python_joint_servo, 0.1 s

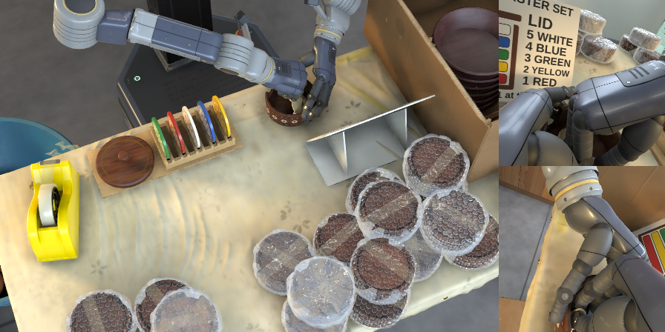R joints 26 89 -105 79 119 -44 -28, 496 8 28, -17 7 -98, 35 94 0, 0, tips 17 43 122, 25 50 126, 4 34 118, -10 43 55, -22 42 51. L joints 0 16 -4 97 46 -66 20, 519 5 40, -3 -82 -57, -100 5 -2, 96, tips 17 4 125, 31 -126 113, 4 -116 122, -13 -113 119, -28 -99 105. Torso joints 425. Camera 1363 -508 1408, -46 22 -86, 46 89 -2
right.servo_j([0.453, 1.561, -1.833, 1.370, 2.082, -0.766, -0.486])
right.gripper.move(0.000)
right.move_thumb(0.017, 0.043, 0.122)
right.move_index(0.025, 0.050, 0.126)
right.move_middle(0.004, 0.034, 0.118)
right.move_ring(-0.010, 0.043, 0.055)
right.move_little(-0.022, 0.042, 0.051)
left.servo_j([-0.004, 0.275, -0.072, 1.689, 0.796, -1.144, 0.346])
left.gripper.move(0.096)
left.move_thumb(0.017, 0.004, 0.125)
left.move_index(0.031, -0.126, 0.113)
left.move_middle(0.004, -0.116, 0.122)
left.move_ring(-0.013, -0.113, 0.119)
left.move_little(-0.028, -0.099, 0.105)
torso.move(0.425)

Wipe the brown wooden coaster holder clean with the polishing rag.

right.servo_j([0.395, 1.618, -1.863, 1.310, 2.116, -0.883, -0.470])
right.move_thumb(0.017, 0.054, 0.117)
right.move_index(0.021, 0.037, 0.121)
right.move_middle(0.005, 0.038, 0.121)
right.move_ring(-0.010, 0.044, 0.055)
right.move_little(-0.022, 0.042, 0.050)
left.servo_j([-0.005, 0.282, -0.073, 1.681, 0.792, -1.160, 0.362])
left.move_thumb(0.014, -0.029, 0.126)
left.move_index(0.031, -0.128, 0.112)
left.move_middle(0.004, -0.091, 0.126)
left.move_ring(-0.012, -0.104, 0.122)
left.move_little(-0.027, -0.097, 0.106)
torso.move(0.423)
